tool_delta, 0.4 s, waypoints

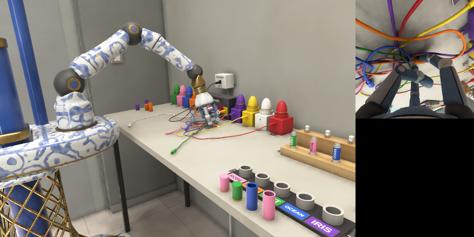R 132 345 1148, 24 95 -19, 74 -31 -60, 31, tips 0 28 103, 18 10 147, -18 11 147. Base. Camera 360, -2 26 97, 100 7 0

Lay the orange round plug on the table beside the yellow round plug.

R500500500500500500474t500500500i481489493m519489492 B500500500
